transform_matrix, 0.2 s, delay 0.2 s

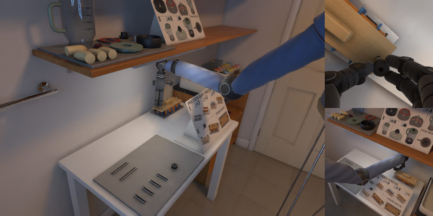R 837 -706 103, 3 1 -100, -30 95 0, 18, tips 0 -20 176, 15 20 177, -15 21 178. Base. Camera 443 531 732, 25 -85 -46, -95 -31 6
matrix: -0.954 -0.298 0.026 0.837 -0.298 0.954 0.013 -0.706 -0.029 0.004 -1.000 0.103; gripper: 0.018; thumb: 0.000 -0.020 0.176; index: 0.015 0.020 0.177; middle: -0.015 0.021 0.178
base: 0.000 0.000 0.000

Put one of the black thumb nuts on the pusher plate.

matrix: -0.956 -0.294 0.018 0.835 -0.294 0.956 0.013 -0.708 -0.021 0.007 -1.000 0.101; gripper: 0.003; thumb: 0.000 -0.007 0.171; index: 0.015 0.011 0.174; middle: -0.015 0.008 0.173
